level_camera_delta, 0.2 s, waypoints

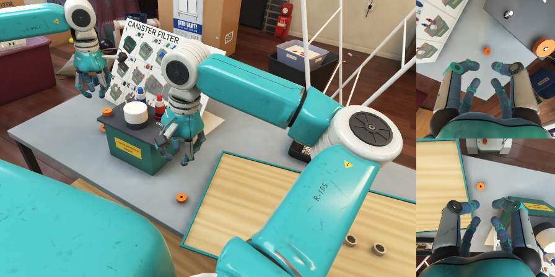R -36 413 447, -6 100 4, -41 -6 91, 33, tips 0 -23 123, 24 0 123, 0 23 123, -23 0 123. L -300 423 708, 0 100 0, 76 0 -65, 34, tips 0 23 124, 23 0 123, 0 -24 124, -24 0 123. Base. Camera 566, 4 63 77, 100 -6 0

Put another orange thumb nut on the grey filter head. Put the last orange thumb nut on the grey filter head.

R500530490500451496501t500501500i500500500m500500500r500500500 L500530500500457500499t500499499i500500500m500500500r501500500 B500500500
